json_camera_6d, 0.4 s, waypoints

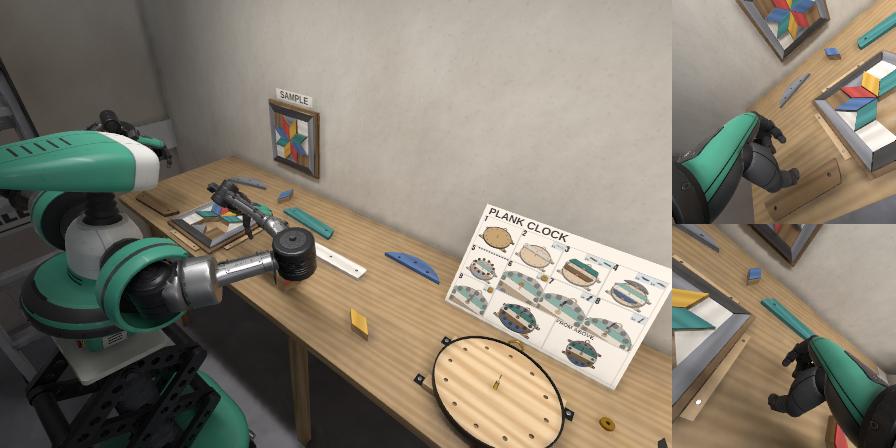R -257 24 1171, -2 82 58, 67 -42 62, 31, tips 15 15 125, 15 79 125, 6 44 74, -10 40 66, -22 39 59. L -647 -208 1295, -1 82 57, -64 43 -63, 28, tips 15 -17 124, 15 -77 126, 6 -43 74, -10 -40 66, -22 -39 59. Base. Camera 764, 2 -82 -57
{"right": {"position": [-0.257, 0.024, 1.171], "rotation": [-0.746, -0.396, 0.535, 0.665, -0.421, 0.617], "gripper": 0.031, "thumb": [0.015, 0.015, 0.125], "index": [0.015, 0.079, 0.125], "middle": [0.006, 0.044, 0.074], "ring": [-0.010, 0.040, 0.066], "little": [-0.022, 0.039, 0.059]}, "left": {"position": [-0.647, -0.208, 1.295], "rotation": [0.764, 0.378, -0.523, -0.645, 0.431, -0.631], "gripper": 0.028, "thumb": [0.015, -0.017, 0.124], "index": [0.015, -0.077, 0.126], "middle": [0.006, -0.043, 0.074], "ring": [-0.010, -0.040, 0.066], "little": [-0.022, -0.039, 0.059]}, "base": [0.000, 0.000, 0.000]}

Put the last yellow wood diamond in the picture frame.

{"right": {"position": [-0.153, 0.083, 1.079], "rotation": [-0.741, -0.393, 0.545, 0.671, -0.408, 0.619], "gripper": 0.032, "thumb": [0.015, 0.014, 0.125], "index": [0.015, 0.079, 0.125], "middle": [0.006, 0.044, 0.074], "ring": [-0.010, 0.040, 0.066], "little": [-0.022, 0.039, 0.059]}, "left": {"position": [-0.647, -0.208, 1.295], "rotation": [0.764, 0.379, -0.522, -0.645, 0.431, -0.632], "gripper": 0.029, "thumb": [0.015, -0.017, 0.124], "index": [0.015, -0.077, 0.126], "middle": [0.006, -0.043, 0.074], "ring": [-0.010, -0.041, 0.066], "little": [-0.021, -0.039, 0.060]}, "base": [0.000, 0.000, 0.000]}
